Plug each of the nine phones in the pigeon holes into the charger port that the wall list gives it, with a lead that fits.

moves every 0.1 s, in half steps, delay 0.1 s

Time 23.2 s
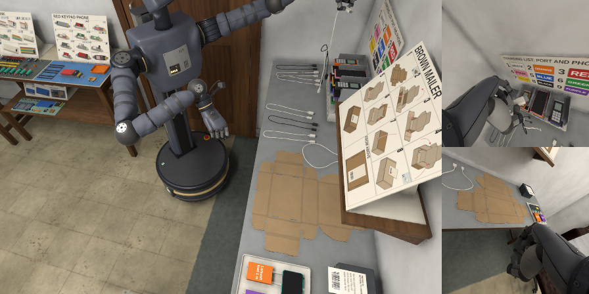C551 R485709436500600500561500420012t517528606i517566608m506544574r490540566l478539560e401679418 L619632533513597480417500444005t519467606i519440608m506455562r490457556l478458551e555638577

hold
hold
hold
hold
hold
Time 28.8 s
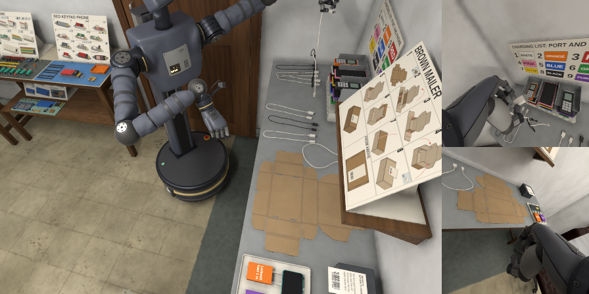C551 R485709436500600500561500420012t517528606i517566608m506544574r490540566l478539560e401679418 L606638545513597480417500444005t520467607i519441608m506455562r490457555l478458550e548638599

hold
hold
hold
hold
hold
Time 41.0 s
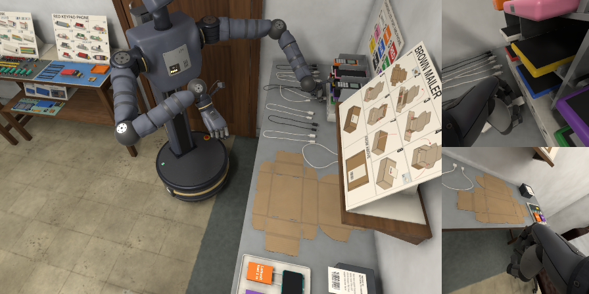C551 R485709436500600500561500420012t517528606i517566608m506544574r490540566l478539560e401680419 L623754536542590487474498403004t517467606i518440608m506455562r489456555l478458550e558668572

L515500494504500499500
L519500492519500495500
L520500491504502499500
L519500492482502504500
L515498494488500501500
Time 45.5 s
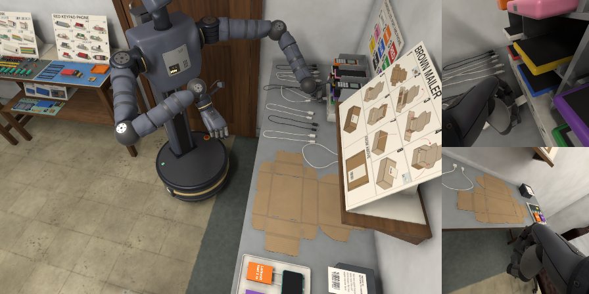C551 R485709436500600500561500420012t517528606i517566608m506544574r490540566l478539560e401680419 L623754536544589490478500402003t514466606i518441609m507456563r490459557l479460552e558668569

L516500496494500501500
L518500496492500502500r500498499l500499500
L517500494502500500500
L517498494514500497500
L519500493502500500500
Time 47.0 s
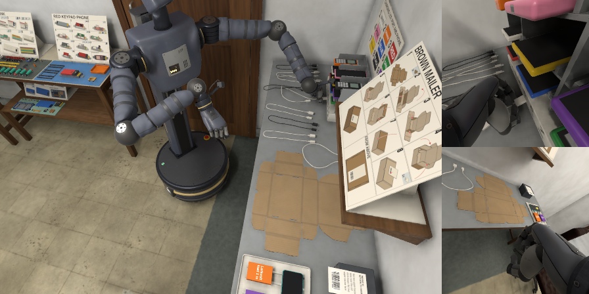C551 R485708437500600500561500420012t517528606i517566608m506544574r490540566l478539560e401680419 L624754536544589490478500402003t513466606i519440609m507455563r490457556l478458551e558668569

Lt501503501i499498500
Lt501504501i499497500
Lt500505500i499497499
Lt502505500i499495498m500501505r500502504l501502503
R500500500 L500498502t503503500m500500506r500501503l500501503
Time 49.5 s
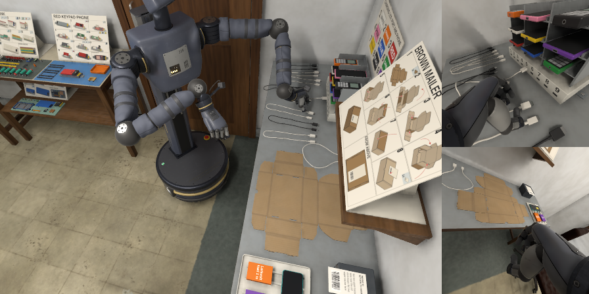C551 R485709436500600500561500420012t517528606i517566608m506544574r490540566l478539560e401680419 L597747513547586479459500409013t517472606i517433608m507457574r490460566l479461559e558664566

hold
L502502500498502500500
L514518497493500504500
L525536494487500505500
L521542495489500505500
L512538499493500504500
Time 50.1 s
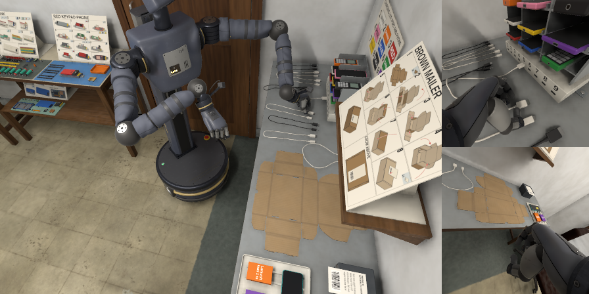C551 R485709436500600500561500420012t517528606i517566608m506544574r490540566l478539560e401680419 L601753512545585473459493409013t517472606i517433608m507457574r490460566l479461559e558666566

L508522506
L508506517
L510502524
L509502522
L505504511505498497500
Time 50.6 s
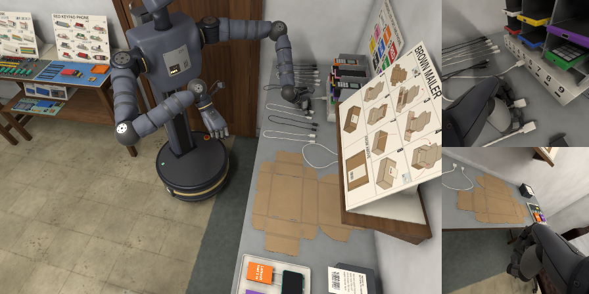C551 R485709436500600500561500420012t517528606i517566608m506544574r490540566l478539560e401680419 L603757516543585471459491409012t517473606i518435607m507457574r490460566l479461559e558668568

L500504498509496496500
L498508492511496495500i499498502
L497510495509496496500
hold
hold
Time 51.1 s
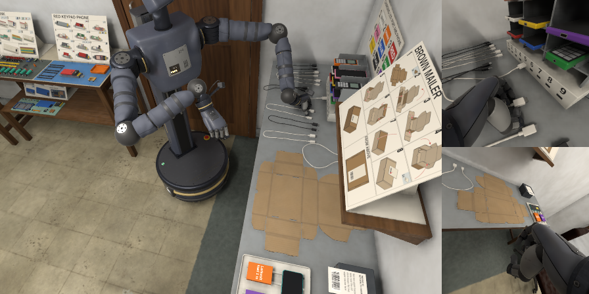C551 R485709436500600500561500420012t517528606i517566608m506544574r490540566l478539560e401680419 L603757516548585479462499408013t517472606i517433608m507457574r490460566l479461559e558669564

L500510500502500500500t500496500i500504501
Lt500495500i500505500
L500510500502500501500i501505500
Li501505500
Li500505500
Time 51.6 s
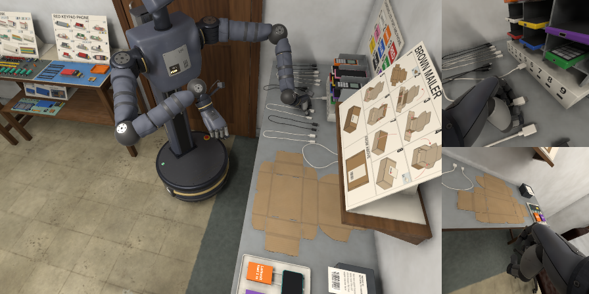C551 R485709436500600500561500420012t517528606i517566608m506544574r490540566l478539560e401680419 L603757516548586481462501408007t518468606i518437607m507457574r490460566l479461559e558670563

L500508500500500500500i500505501
Lt499500500i500503499m500500499
L500506500t501491496i502509495m500500497r500500497l500500498
L500488500t501484491i503514490
L500466500498500500500t501483491i503516490m500500497r500500497l501500497
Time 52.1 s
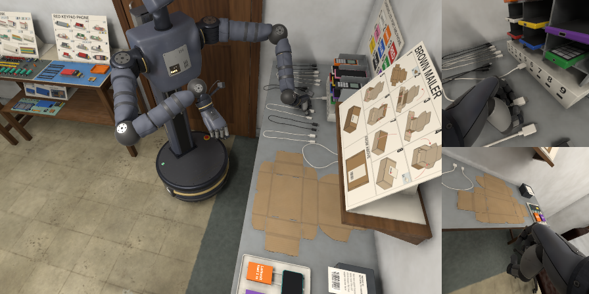C551 R485709436500600500561500420012t517528606i517566608m506544574r490540566l478539560e401680419 L603757516548586481462501408004t518468606i519440607m507457572r490460565l479461558e558670563

L500454500t501483491m500500497r500500497
L498456500t501487494i500513493m500500497r500500497l501499498
L500474500t501492497i500509496m500500497r500500497l500500498
Lm500500497r500500497l500500498
Lm500500497l500500498
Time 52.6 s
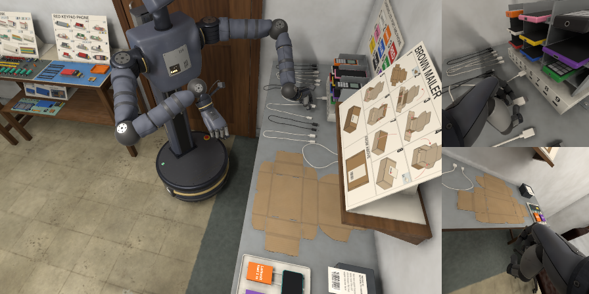C551 R485709436500600500561500420012t517528606i517566608m506544574r490540566l478539560e401680419 L603748516548586480462500408004t518467606i518440608m507457568r490460560l479460555e558665567

L500500500m500500497r500499497l500499498
hold
L498488500t501492496m500499498l500499498
L500460500500502500500e501478512
L500430500498504499500m500499498r499499499l500499499e501464529
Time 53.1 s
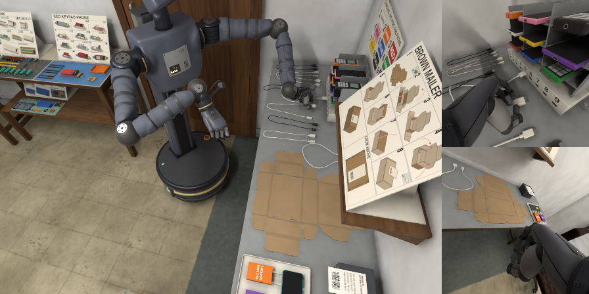C551 R485709436500600500561500420012t517528606i517566608m506544574r490540566l478539560e401680419 L603746516548586480461500408004t518467606i519440608m507456564r490459557l478459552e558665567

L498408499497506497500
L497398497499506496500t501491496i501510495m500499499r500498499
L499394494499506496500t501489494i501512493
L498396492499508496500t502487493i502514492
L498396490497510495500t501485492i503515491
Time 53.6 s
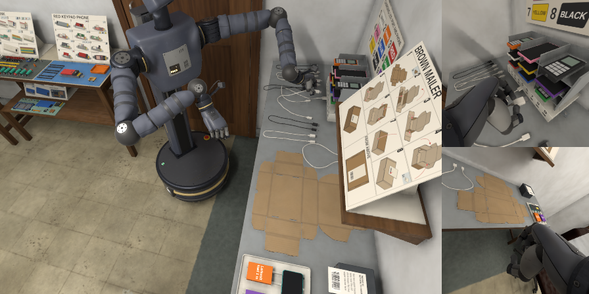C551 R485709436500600500561500420012t517528606i517566608m506544574r490540566l478539560e401680419 L603720515549584476456500410005t518467606i518440608m507455562r490457556l478458551e558656576

L497396488497510495500t502483490i504517489
L495394489497510495500t502481489i503519488e492470520
L495396489499510494500t502483490i503517489e493468514
L495396487499510494500t501486492i503514491l500500499
L497396486497508495500t500488494i502512493r499499499
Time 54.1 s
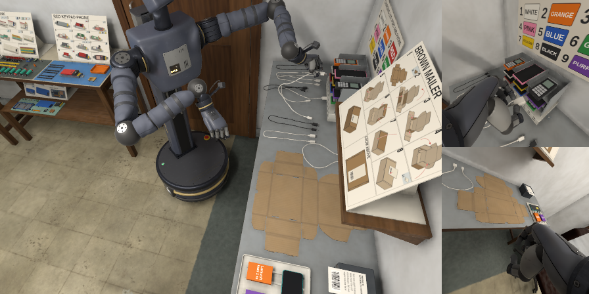C551 R485709436500600500561500420012t517528606i517566608m506544574r490540566l478539560e401680419 L602692512550581469448500415005t519467606i518440608m507455562r490457556l478458551e556648583

L497396488497508495500t500492496i502509495
L495396489497510495500
L495396489497510495500
L495396489497510497500e491466498
L495396487497510497500e490462494
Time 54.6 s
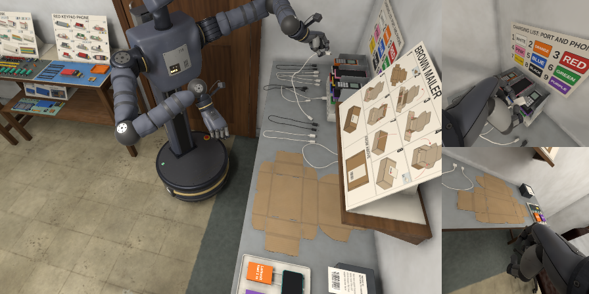C551 R485709436500600500561500420012t517528606i517566608m506544574r490540566l478539560e401680419 L601663508551577462440500420005t519467606i519440608m507455562r490456555l478458550e554641584

L495394487495510495500e492464492
L495396489495510495500e491466490
L498406490497508495500e491466488
L498422490497506495500
L498444492497506497500
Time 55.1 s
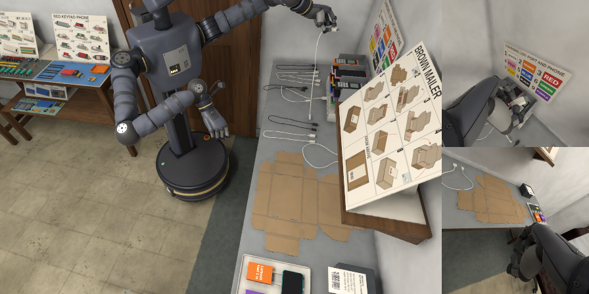C551 R485709436500600500561500420012t517528606i517566608m506544574r490540566l478539560e401680419 L600636505550574455434499425005t519467606i519440608m507455562r490456555l478458550e552632582

L500474498
L500494500
hold
hold
hold
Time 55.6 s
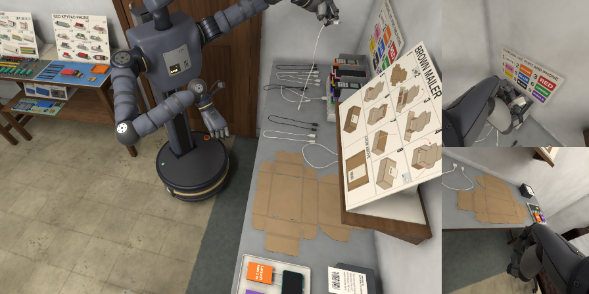C551 R485709436500600500561500420012t517528606i517566608m506544574r490540566l478539560e401680419 L600631504550573453432499427005t519467606i519440608m507455562r490456555l478458550e551629581

hold
hold
hold
hold
L489500470500504500500
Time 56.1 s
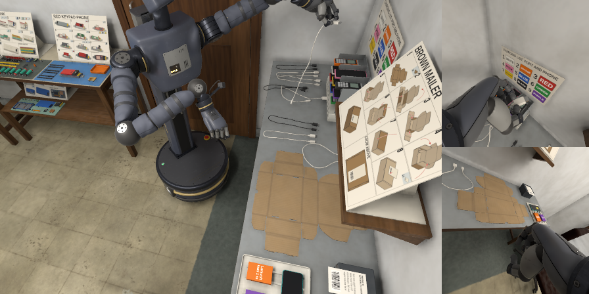C551 R485709436500600500561500420012t517528606i517566608m506544574r490540566l478539560e401680419 L600631504550573453432499427005t519467606i519440608m507455562r490456555l478458550e551629581

L477500438500508500500
L467500413502512500500
L462498400500514500500
L463498396500516500500
L463500398500516500500t500491495i501510494
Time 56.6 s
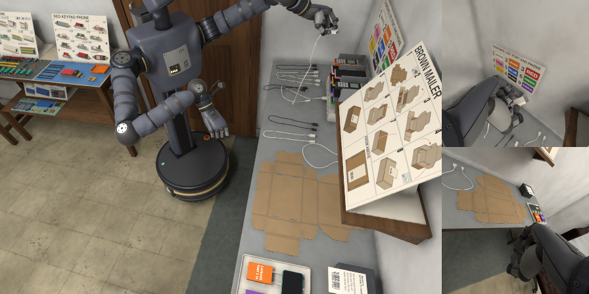C551 R485709436500600500561500420012t517528606i517566608m506544574r490540566l478539560e401680419 L592631484545573449425500433005t519467606i519440608m507455562r490456555l478458550e551625569

L462500400500516500500t501489494i502512493
L462500400500516498500t501487493i503514492
L462500398500516498500t501485491i503515490
L463500398500516500500t502483490i503517489e474486424
L463498398498516500500t502481489i503518487
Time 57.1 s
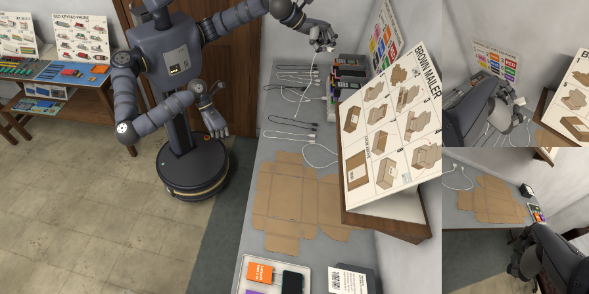C551 R485709436500600500561500420012t517528606i517566608m506544574r490540566l478539560e401680419 L582632457537573443416500445004t518467606i520441608m507455562r490456555l478458550e547621548

L462500398498516500500i503519487
L462500398500516498500i504518488
L462502402500514498500
L465522414500510500500
L471544439502504501500
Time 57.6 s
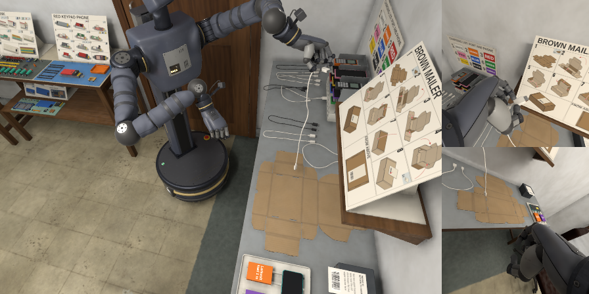C551 R485709436500600500561500420012t517528606i517566608m506544574r490540566l478539560e401680419 L571632429529574439410500457005t519467606i518441608m507455562r490456555l478458550e537620527

L488564493504492501500
L506576544504484501500t501483490i504517489
L515578572504480501500t500487493i502513492
L516578578505478503500
L514578575505478503500t500486492i503514491
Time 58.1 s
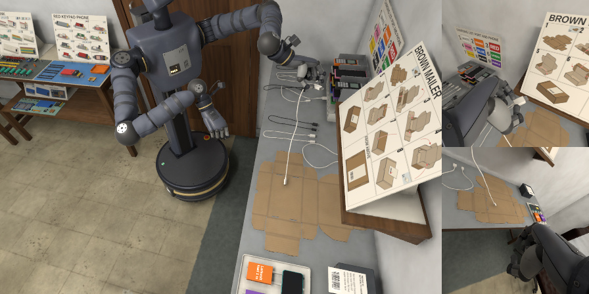C551 R485709436500600500561500420012t517528606i517566608m506544574r490540566l478539560e401680419 L571651435535576445415501447005t519467606i518441608m507455562r490456555l478458550e539626525

L513580573505480505500t501484491i504516490
L515580572505480505500t501482489i504518488
L516578574505478505500t501481489
L516578574507478504500
L515576572505478505500e520524532
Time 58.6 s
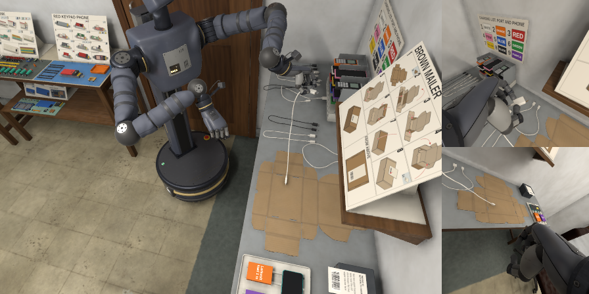C551 R485709436500600500561500420012t517528606i517566608m506544574r490540566l478539560e401680419 L575673455542579456427500432005t519467606i518440608m507455562r490456555l478458550e548633536

L513578573505478505500e514510532
L513578573505478505500t501483490i504517489e514512532
L515578572505478505500t501481488i504519487
L516578574505478505500t501483490i504517489
L516578574503480505500t501487493i503513492
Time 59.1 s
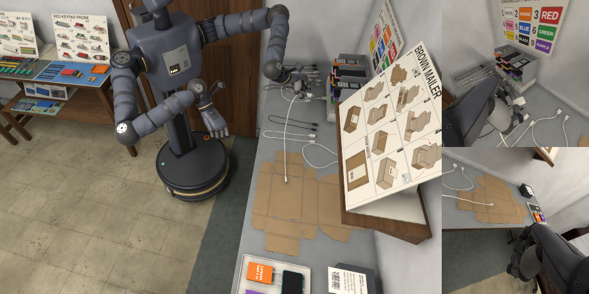C551 R485709436500600500561500420012t517528606i517566608m506544574r490540566l478539560e401680419 L579694475546583468442501418005t519467606i518440608m507455562r490456555l478458550e553639545

L515578572503480505500t500492496i502509495m500500499
L515578572503478505500
L513578573503478505500
L513578573503480505500m500500501
L515578572503480505500
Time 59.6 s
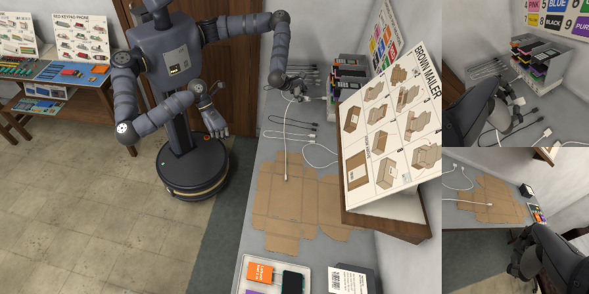C551 R485709436500600500561500420012t517528606i517566608m506544574r490540566l478539560e401680419 L583716495548586480459501409005t518467606i519440608m507455561r490456555l478458550e557649554

L521578573503480505500
L529576571503480505500
L542572564501486504500
L558566556500490502500
L572560551t500491495i501510494
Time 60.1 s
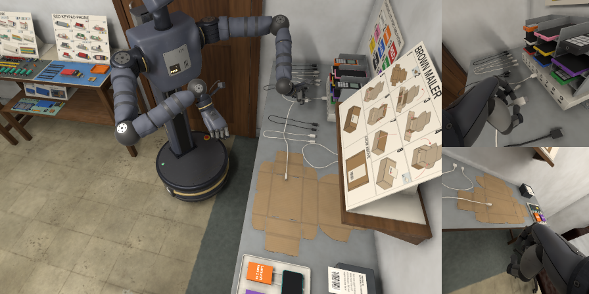C551 R485709436500600500561500420012t517528606i517566608m506544574r490540566l478539560e401680419 L592736514546588489474502403005t518467606i519440608m507455563r490456555l478458550e558659563

L580554541t501489494i502512493
L578548525t501487493i503514492
L570544510t501485491i503515490
L559536498t501483490i503517489
L547528491t502481489i503519487
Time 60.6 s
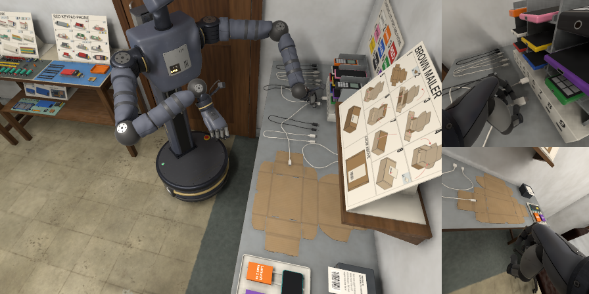C551 R485709436500600500561500420012t517528606i517566608m506544574r490540566l478539560e401680419 L612750522546588491476502403004t518467606i520441608m507455563r490456555l478458550e558666563

L527514492
L507504496
Lt502483490i503517489
Lt501487493i502513492m500500499
Lt500492496i501509495
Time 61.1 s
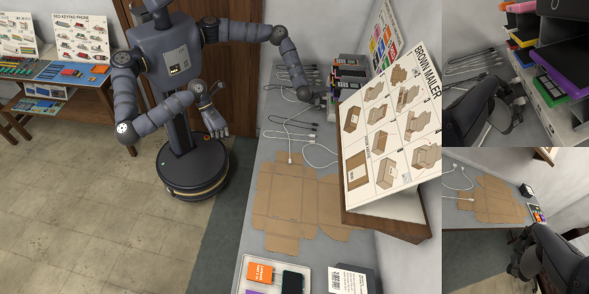C551 R485709436500600500561500420012t517528606i517566608m506544574r490540566l478539560e401680419 L617753521546588490476502403005t519467606i518440608m507455563r490456555l478458550e558669559

L501498498i502509495
L503496497500500498500
Lm500500501
hold
hold
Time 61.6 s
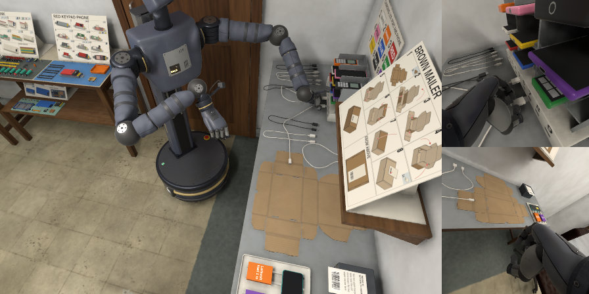C551 R485709436500600500561500420012t517528606i517566608m506544574r490540566l478539560e401680419 L617753520547588490476502403005t519467606i518440608m507455562r490456555l478458550e558669559

L504500499500504500500
L506500499
L506500499500502498500
L505500497
L506500499
L508500498
